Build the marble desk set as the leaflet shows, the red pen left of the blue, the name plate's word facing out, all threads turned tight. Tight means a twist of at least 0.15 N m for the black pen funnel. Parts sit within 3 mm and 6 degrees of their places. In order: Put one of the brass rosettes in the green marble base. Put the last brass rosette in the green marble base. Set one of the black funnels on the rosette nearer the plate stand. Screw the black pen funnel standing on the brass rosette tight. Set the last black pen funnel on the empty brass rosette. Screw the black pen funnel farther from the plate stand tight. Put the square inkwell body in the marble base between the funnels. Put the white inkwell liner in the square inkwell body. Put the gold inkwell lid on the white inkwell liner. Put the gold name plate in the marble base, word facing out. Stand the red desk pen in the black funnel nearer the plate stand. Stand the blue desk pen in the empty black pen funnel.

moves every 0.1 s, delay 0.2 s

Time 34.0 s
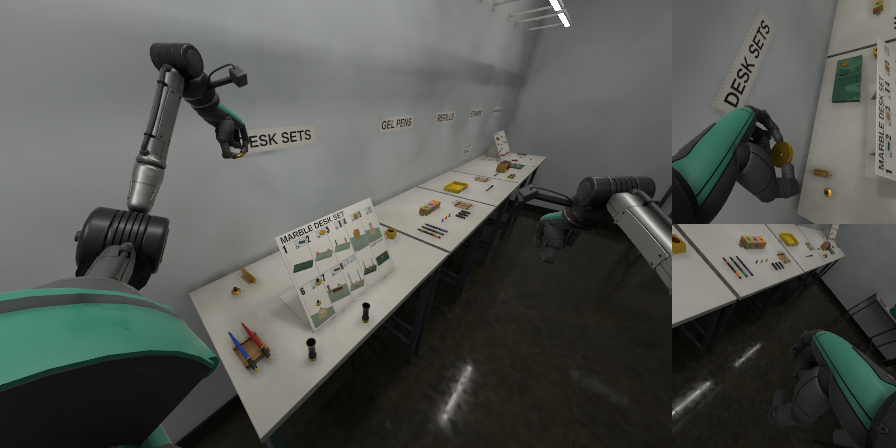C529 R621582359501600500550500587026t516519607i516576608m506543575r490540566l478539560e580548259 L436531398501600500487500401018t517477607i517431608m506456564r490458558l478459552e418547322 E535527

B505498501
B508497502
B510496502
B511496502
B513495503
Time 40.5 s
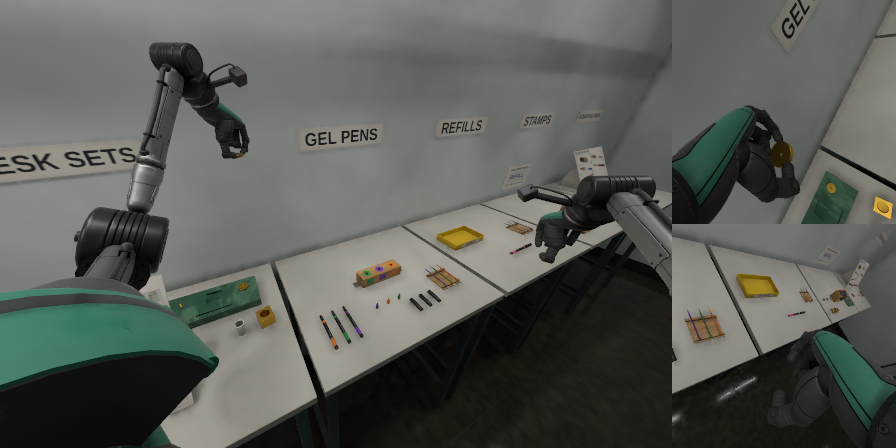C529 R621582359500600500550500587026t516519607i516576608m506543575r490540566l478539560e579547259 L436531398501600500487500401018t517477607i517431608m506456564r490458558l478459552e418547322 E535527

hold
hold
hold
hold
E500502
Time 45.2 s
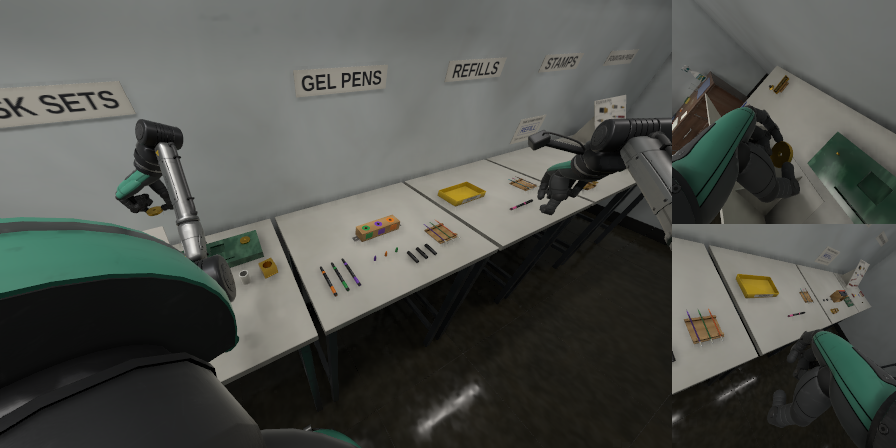C539 R621577360501600500550500587026t516519607i516576608m506543575r490540566l478539560e580543261 L380585368500600500598500518018t517477607i517431608m506456564r490458558l478459552e437586311 E535538

Le515497507
L500499500e531493514
Le537489517
L501499501500500500500e536486516
Le535483516
L500499500e534479515
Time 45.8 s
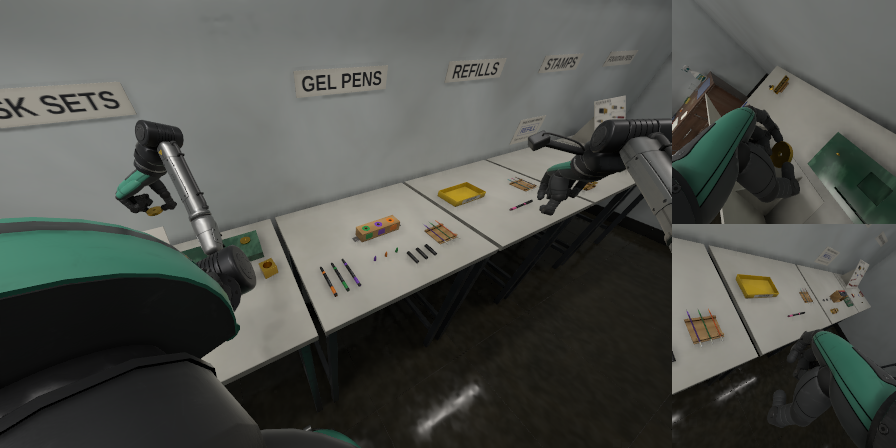C539 R621578360501600500550500587026t516519607i516576608m506543575r490540566l478539560e580543261 L380586368500600500598500518018t517477607i517431608m506456564r490458558l478459552e447584316 E535538

L500499499e533476514
L500498499e530472513
Le528470512
L500499500e525467511
L499499500e521465509
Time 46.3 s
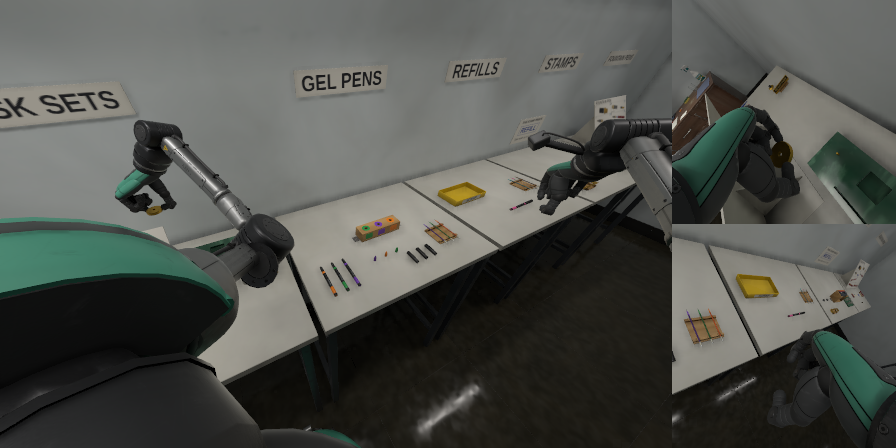C539 R621578360501600500550500587026t516519607i516576608m506543575r490540566l478539560e580543261 L380585368501600500598500518018t517477607i517431608m506456564r490458558l478459552e465572324 E535538

Le514474505
hold
L500500499
hold
hold
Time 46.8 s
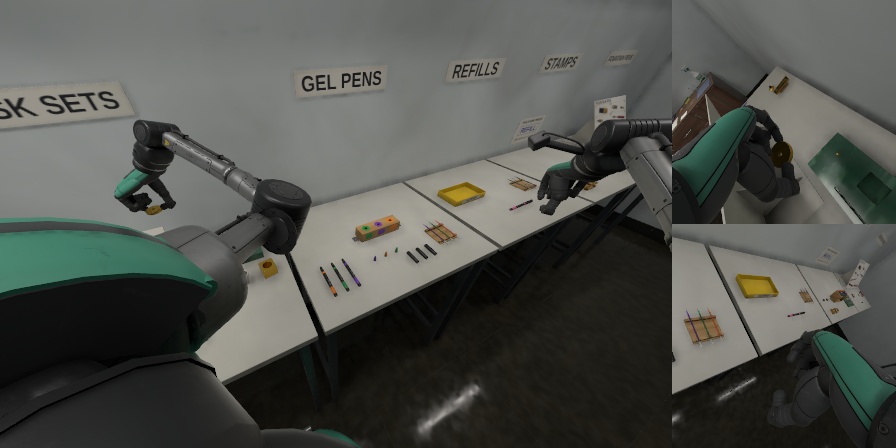C539 R621578360501600500550500587026t516519607i516576608m506543575r490540566l478539560e580543261 L380585369500600500598500517018t517477607i517431608m506456564r490458558l478459552e474558328 E535538

L498512503
L496527507
L493540509501500500500
L492548511
L493553511
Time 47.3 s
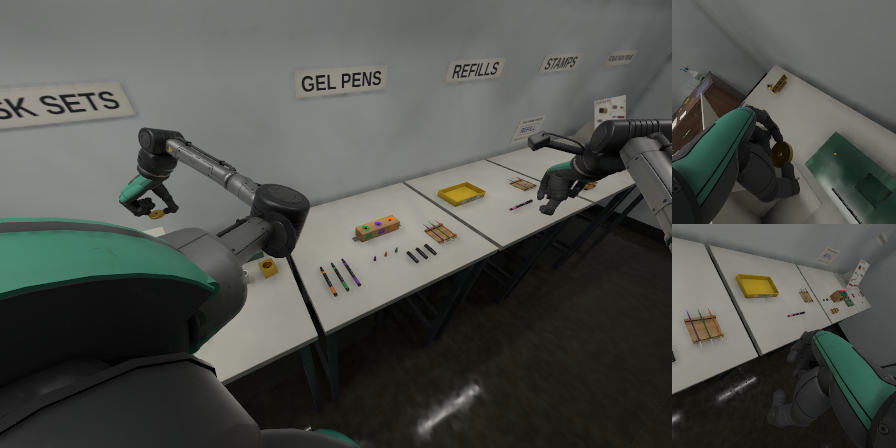C539 R621578360501600500550500587026t516519607i516576608m506543575r490540566l478539560e580543261 L379591370500600499598500518018t517477607i517431608m506456564r490458558l478459552e473560327 E535538

L494554509e488518495
L494552508e487516495
L495547507e486515494
L497536505
L498524503
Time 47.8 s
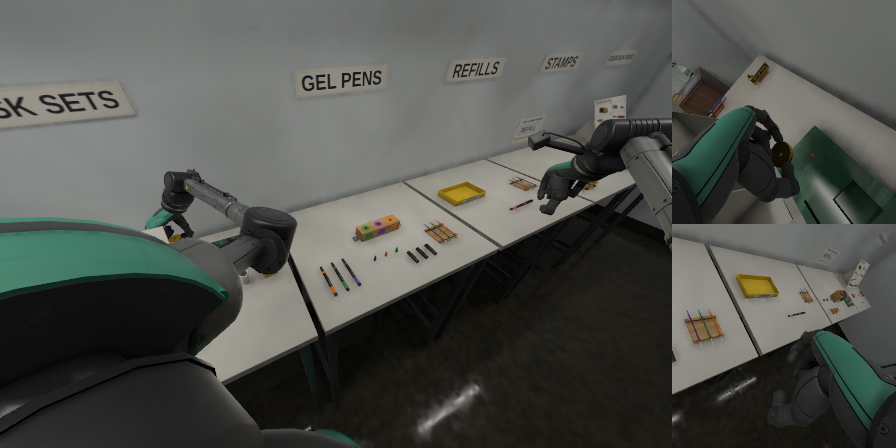C539 R621577360501600500550500587026t516519607i516576608m506543575r490540566l478539560e580543261 L375619375500600500598500518018t517477607i517431608m506456564r490458558l478459552e466570325 E535538

L499512501
hold
hold
hold
hold
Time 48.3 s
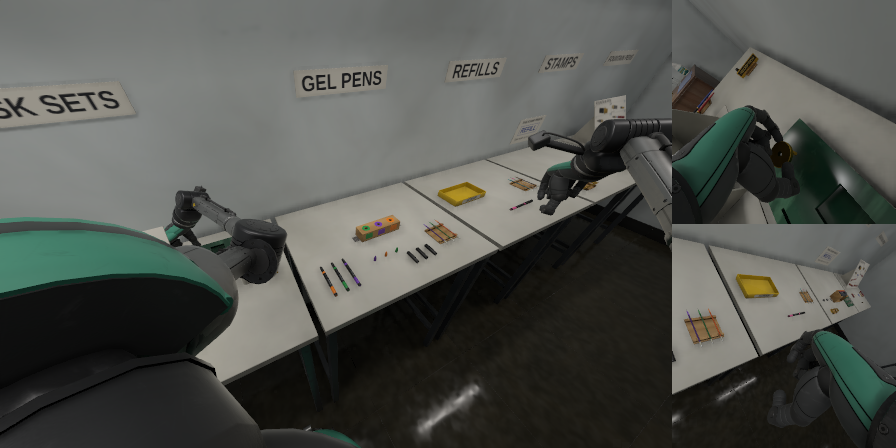C539 R621577360501600500550500587026t516519607i516576608m506543575r490540566l478539560e580543261 L374631377500600500598500518018t517477607i517431608m506456564r490458558l478459552e462574323 E535538

hold
L497504503498499500500
L495508505496499500500
L495510504
L498510502
L500506500
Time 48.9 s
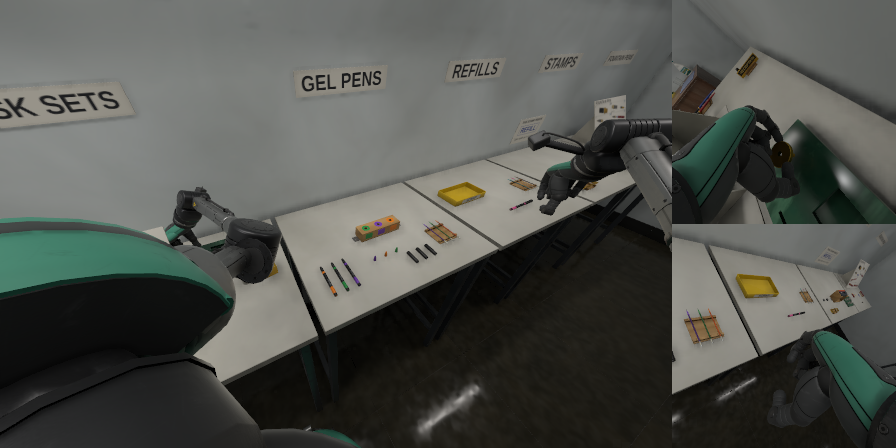C539 R621578360501600500550500587026t516519607i516576608m506543575r490540566l478539560e580543261 L373633378500600497598500519018t517477607i517431608m506456564r490458558l478459552e458574323 E535538

hold
hold
hold
L500499500500501500500
L501499500
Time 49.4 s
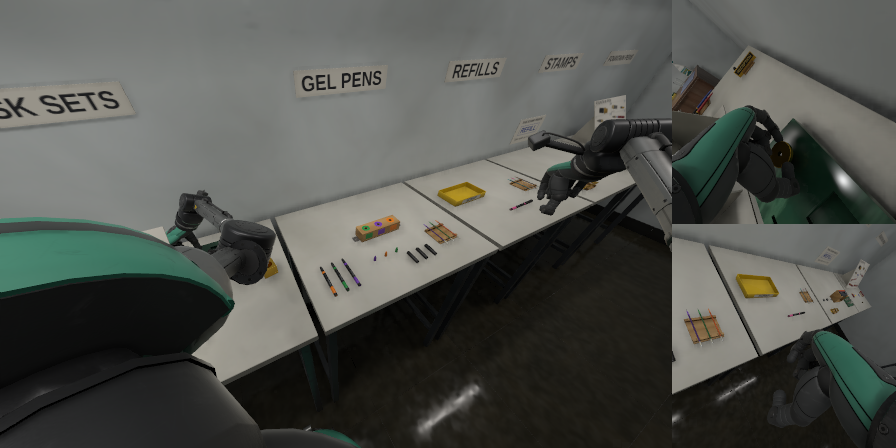C539 R621578360501600500550500587026t516519607i516576608m506543575r490540566l478539560e580543261 L373636378500600497598500519018t517477607i517431608m506456564r490458558l478459552e456575323 E535538

L501500500500501499500
L500502499
L499502498500500500500
L499502498
L499502498
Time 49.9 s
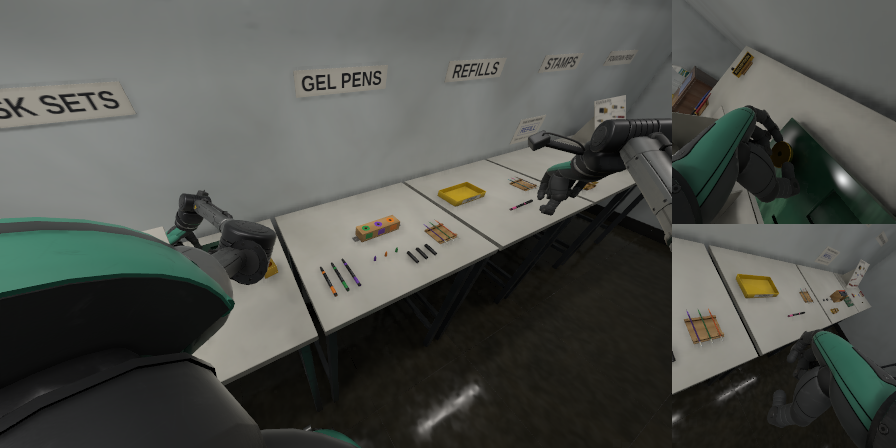C539 R621578360501600500550500587026t516519607i516576608m506543575r490540566l478539560e580543261 L373636378501600497599500517018t517477607i517431608m506456564r490458558l478459552e456575323 E535538

L499502498
hold
L499502499
L500504500
L501505502
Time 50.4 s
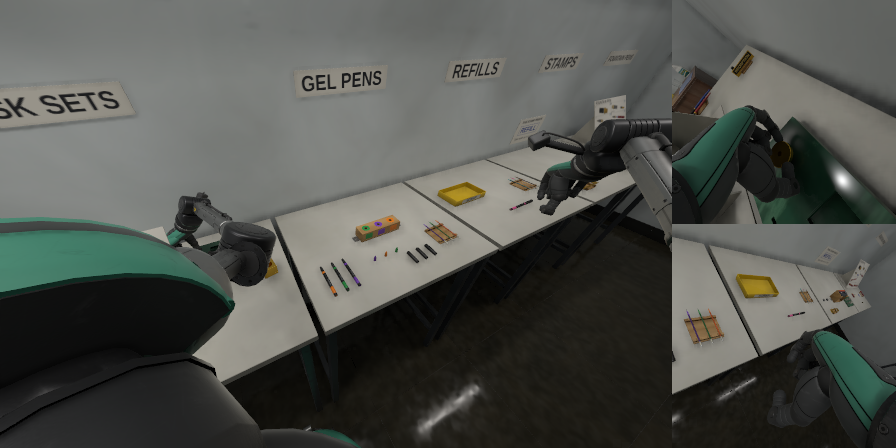C539 R621578360501600500550500587026t516519607i516576608m506543575r490540566l478539560e580543261 L373637378501600497598500517018t517477607i517431608m506456564r490458558l478459552e456575322 E535538

L501505501
L501505500
hold
L501501501
hold
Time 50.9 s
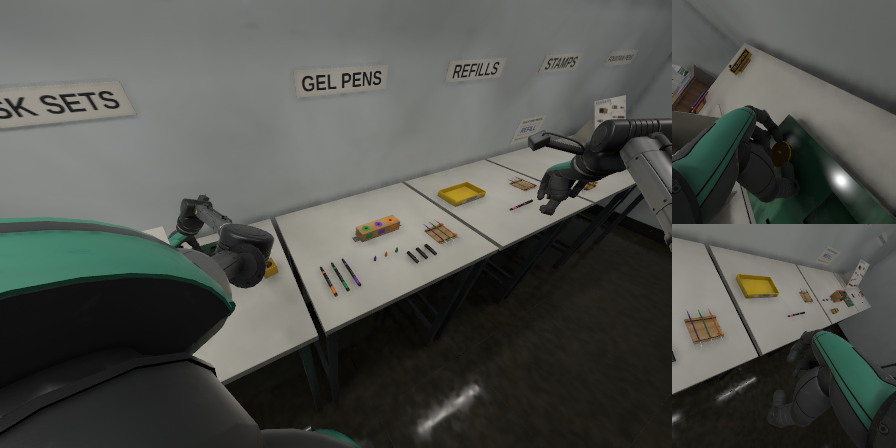C539 R621577360501600500550500587026t516519607i516576608m506543575r490540566l478539560e580543261 L373640378501600497598500518018t516477607i517431608m506456564r490458558l478459552e455576322 E535538

hold
Lt500499500i501504498
Lt500499500i500502500
Lt500501500i500499500
Lt500502500
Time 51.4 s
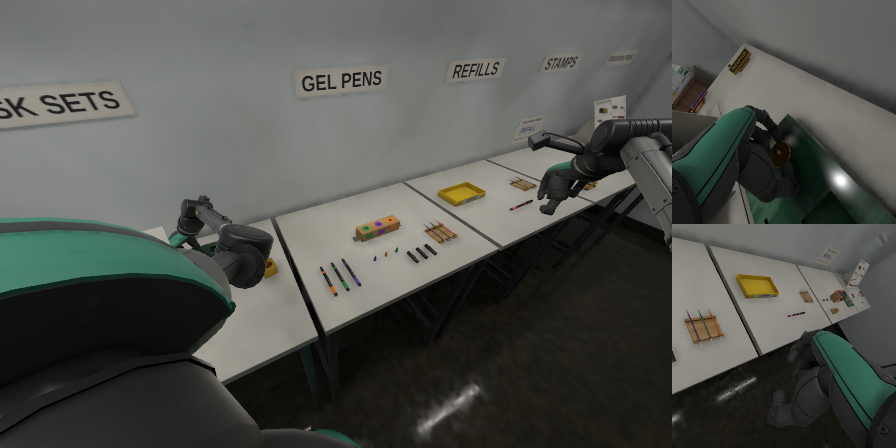C539 R621577360501600500550500587026t516519607i516576608m506543575r490540566l478539560e580543261 L373640378501600497598500517018t516476607i517431608m506456564r490458558l478459552e455576322 E535538

Lt500503500i500498500
Lt500503500i500497500
Lt499504500i499495500m500500502r500501501l500500501
Lt500503500i499495500m500501505r500500502
Li499497500m500500506r500503504l501502505
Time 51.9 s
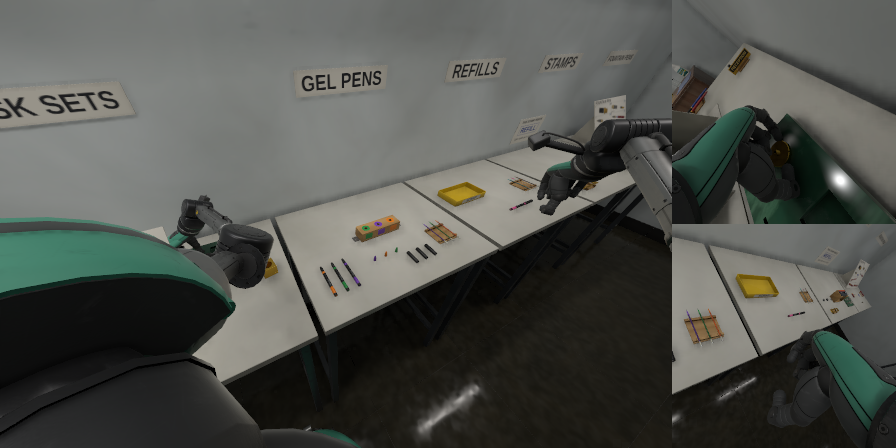C539 R621578360501600500550500587026t516519607i516576608m506543575r490540566l478539560e580543261 L373640378501600497598500517022t516479607i517428608m506456564r490458558l478459552e455576322 E535538

Lm500500506r501503504
L500498499m500500505r500502504l500500503
L500489499r500500502l500500503
L500478500r500500502l500500502
L499474500m500500501r500500502
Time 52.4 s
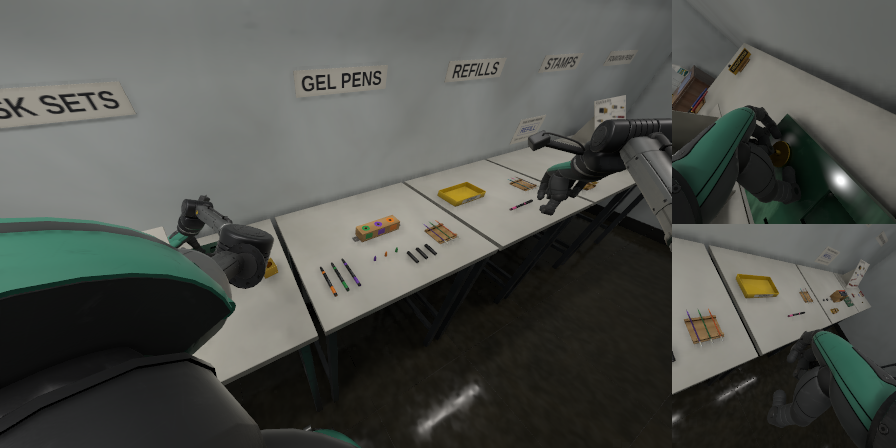C539 R621578360501600500550500587026t516519607i516576608m506543575r490540566l478539560e580543261 L373640378501600497598500517027t516482607i516424608m506456572r490461563l479461557e455576322 E535538

L500476500l500500501e507490506
L500485500r500499501
Lr500499501
hold
hold
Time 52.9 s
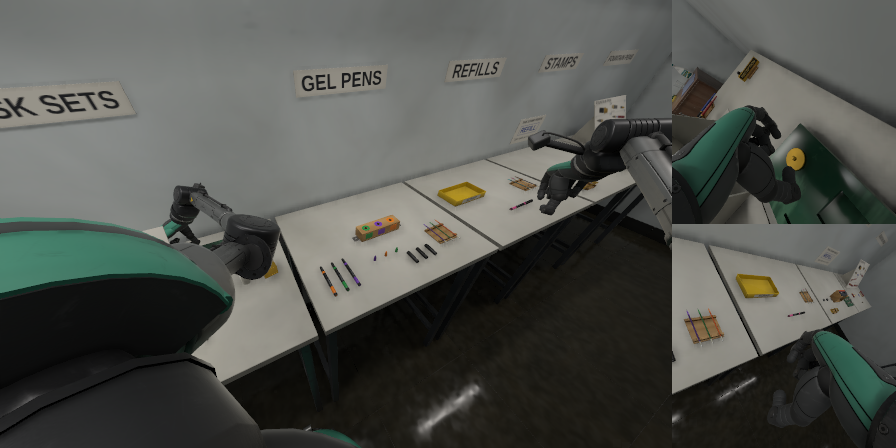C539 R621577360501600500550500587026t516519607i516576608m506543575r490540566l478539560e580543261 L373629378501600497598500517027t516482607i516424608m506456574r490461565l478461559e459572324 E535538

Lt500500501i500499502m500500501
Lt501504508i500493510m499499512
Lt503514515i502482516m498486535
Lt499524515i505475513m499463546
Lt498524509i507480506m501443537
Lt500515502i506492501m502451516
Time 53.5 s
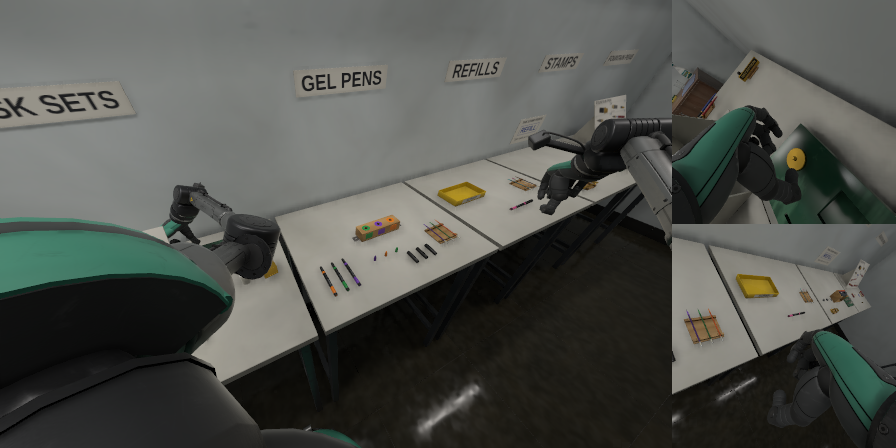C539 R621577360501600500550500587026t516519607i516576608m506543575r490540566l478539560e580543261 L373629378501600497598500517037t517487615i516415619m505455589r490460566l478461559e459572324 E535538

Lt499507499i503497500
Lm500489499
hold
hold
L504487496502500500500t499495501i500506500m500507500
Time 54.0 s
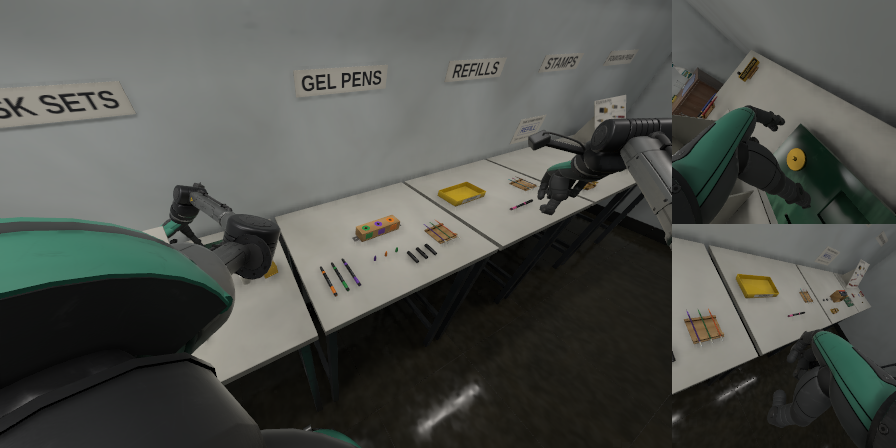C539 R621577360501600500550500587026t516519607i516576608m506543575r490540566l478539560e580543261 L373629378501600497598500517096t516511623i523395625m506395625r490460566l478461559e459572324 E535538

L508473492503499501500t500489501i500511500m500512500
L509459491t500488501i500512500m500512500
L507449490t500488500i501511500m500512500
L506443490t500488500i501513500m500512500e516478507
L506443490t500488500i500512500m500512500
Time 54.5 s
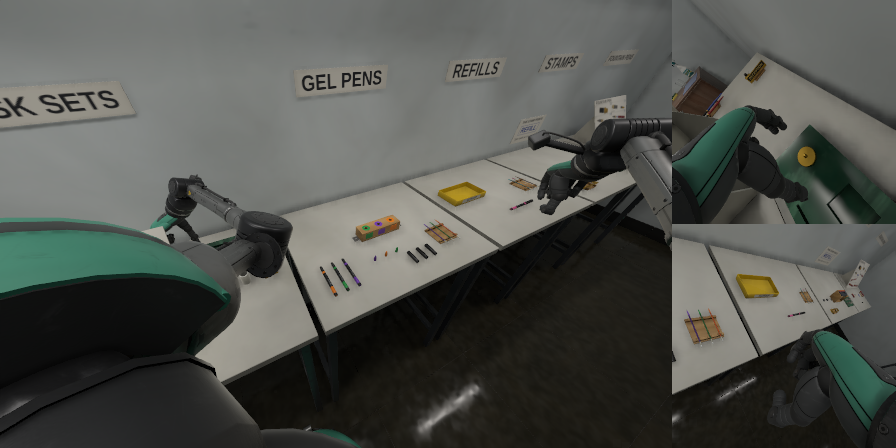C539 R621577360501600500550500587026t516519607i516576608m506543575r490540566l478539560e580543261 L375619376500600500598500518082t515502624i523407625m506404625r490460566l478461559e466570324 E535538

L506443488t500488500i500512500m500512500
L505444484t500489500i500505500m500511500
L496450474499498500500t500492500i500505500m500505500
L485459465499495500500t500498500i500503500m500504500
L476467459499493500500t500502500i500501500m501500500e489484507
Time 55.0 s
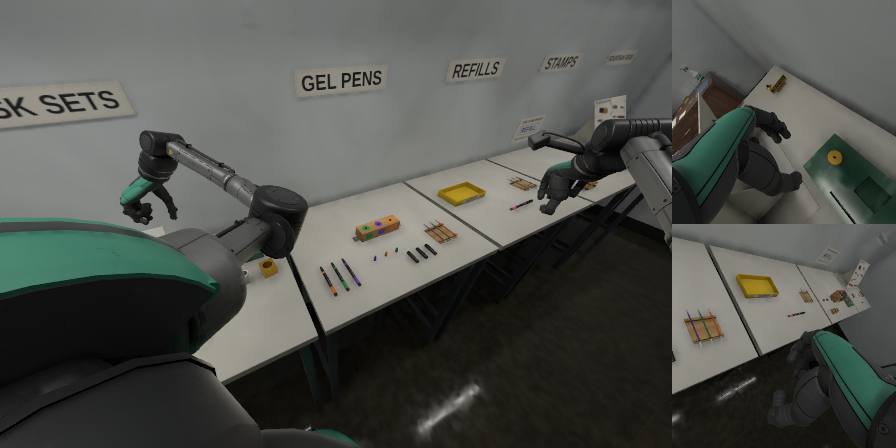C539 R621577360501600500550500587026t516519607i516576608m506543575r490540566l478539560e580543261 L378588369500600500598500518046t515484624i524424625m506423625r490460566l478461559e473559328 E535538

L472473456500492500500t500497499i500502499m500504499r500500499
L471477453500492500500t500498500i500501500m500501500r500500501
L471480452499492500500t500497500i500502500m500501500r499500500
L472485450499491500500t500494499i500503500m500503499r500500498l501500498
L472492448499491500500t499500500i500499500m500499500r500499500l501500500
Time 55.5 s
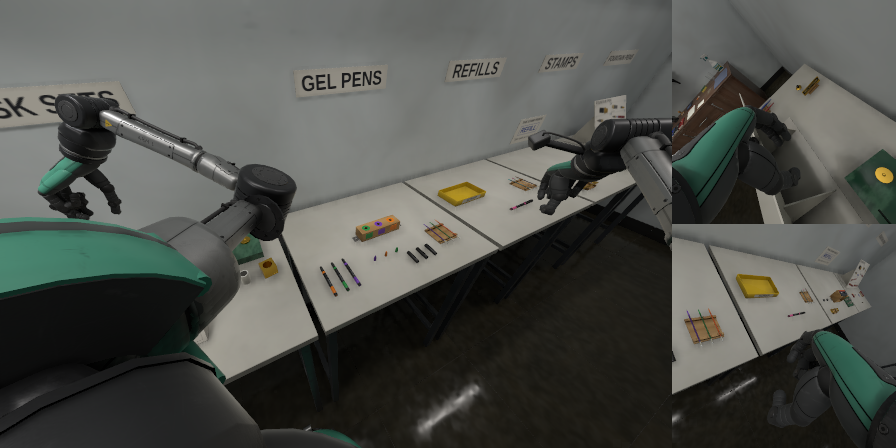C539 R621577360501600500550500587026t516519607i516576608m506543575r490540566l478539560e580543261 L366570347500600499595500530038t515480624i524427625m506427625r490460566l478461559e467552331 E535538

L473499447500491500500t500501500i500499500m500499500r500500501
L474504447500490500500m500498501
L476509446500490500500
L477512447500490500500
L477514448500490500500
